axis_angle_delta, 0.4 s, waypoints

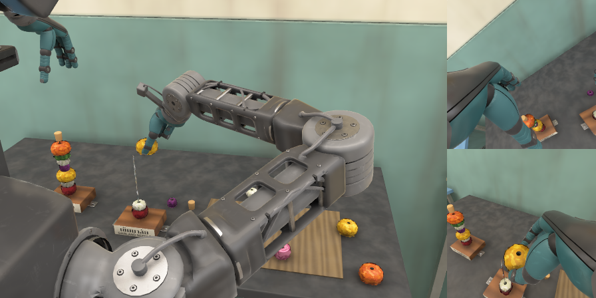R 566 -38 236, -9 49 -87, 98 18 0, 28, tips 15 17 125, 14 75 125, 7 45 64, -10 42 57. L 545 148 414, 0 0 -100, -100 0 0, 96, tips 15 12 123, 21 -106 124, 4 -106 125, -13 -107 122. Base. Camera -303 -411 681, 88 19 -44, 21 -98 -1

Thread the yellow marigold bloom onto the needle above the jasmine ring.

right position: -0.5 3.5 -0.5; rotation: 0.86 -0.40 -0.32 0.1; gripper: 1.3; thumb: -0.1 0.8 -0.1; index: 0.2 -0.8 -0.1; middle: 0.0 0.0 0.0; ring: 0.0 -0.1 0.1
left position: 0.0 0.0 0.0
base: 0.0 0.0 0.0
